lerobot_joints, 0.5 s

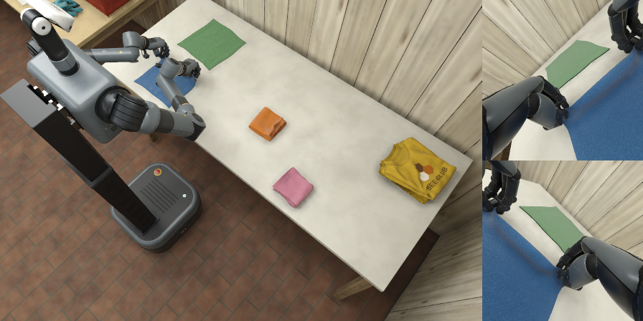R joints 33 18 -71 87 -4 -65 75, 529 66 850, 9 1 -100, 98 17 9, 0, tips 17 45 120, 25 60 125, 6 58 124, -13 53 121. L joints 0 48 -34 107 9 -44 45, 526 264 849, 8 1 -100, -99 10 -8, 0, tips 18 -43 121, 25 -60 125, 6 -57 124, -13 -52 121. Torso joints 762. Base. Camera -128 -928 2230, 30 32 -90, 66 -75 -4
{"right_j1.pos": 32.7, "right_j2.pos": 18.4, "right_j3.pos": -71.1, "right_j4.pos": 87.4, "right_j5.pos": -4.3, "right_j6.pos": -64.8, "right_j7.pos": 74.8, "right_grip.pos": 0, "right_thumb_x.pos": 17.4, "right_thumb_y.pos": 44.5, "right_thumb_z.pos": 120.5, "right_index_x.pos": 24.7, "right_index_y.pos": 60.3, "right_index_z.pos": 125.1, "right_middle_x.pos": 5.6, "right_middle_y.pos": 58.4, "right_middle_z.pos": 124.3, "right_ring_x.pos": -13.1, "right_ring_y.pos": 53.2, "right_ring_z.pos": 120.9, "left_j1.pos": 0.1, "left_j2.pos": 48.2, "left_j3.pos": -34.5, "left_j4.pos": 106.6, "left_j5.pos": 9.2, "left_j6.pos": -44.4, "left_j7.pos": 45.4, "left_grip.pos": 0, "left_thumb_x.pos": 17.5, "left_thumb_y.pos": -43.4, "left_thumb_z.pos": 120.9, "left_index_x.pos": 24.7, "left_index_y.pos": -60.0, "left_index_z.pos": 124.9, "left_middle_x.pos": 5.6, "left_middle_y.pos": -56.9, "left_middle_z.pos": 124.2, "left_ring_x.pos": -13.0, "left_ring_y.pos": -52.4, "left_ring_z.pos": 120.9, "t1.pos": 762.3, "forward.pos": 0.0, "left.pos": 0.0, "turn_left.pos": 0.0}

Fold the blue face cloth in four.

{"right_j1.pos": 29.1, "right_j2.pos": 22.1, "right_j3.pos": -75.1, "right_j4.pos": 99.1, "right_j5.pos": -16.8, "right_j6.pos": -71.9, "right_j7.pos": 80.0, "right_grip.pos": 0, "right_thumb_x.pos": 22.3, "right_thumb_y.pos": 72.4, "right_thumb_z.pos": 105.5, "right_index_x.pos": 22.7, "right_index_y.pos": 36.7, "right_index_z.pos": 114.8, "right_middle_x.pos": 5.6, "right_middle_y.pos": 48.1, "right_middle_z.pos": 119.7, "right_ring_x.pos": -13.1, "right_ring_y.pos": 51.8, "right_ring_z.pos": 120.9, "left_j1.pos": -13.9, "left_j2.pos": 48.9, "left_j3.pos": -27.9, "left_j4.pos": 117.8, "left_j5.pos": -4.6, "left_j6.pos": -40.5, "left_j7.pos": 50.0, "left_grip.pos": 0, "left_thumb_x.pos": 21.5, "left_thumb_y.pos": -72.4, "left_thumb_z.pos": 104.9, "left_index_x.pos": 22.7, "left_index_y.pos": -36.0, "left_index_z.pos": 114.7, "left_middle_x.pos": 5.6, "left_middle_y.pos": -46.0, "left_middle_z.pos": 119.2, "left_ring_x.pos": -13.1, "left_ring_y.pos": -51.7, "left_ring_z.pos": 120.9, "t1.pos": 763.1, "forward.pos": 0.1, "left.pos": 0.0, "turn_left.pos": 0.0}
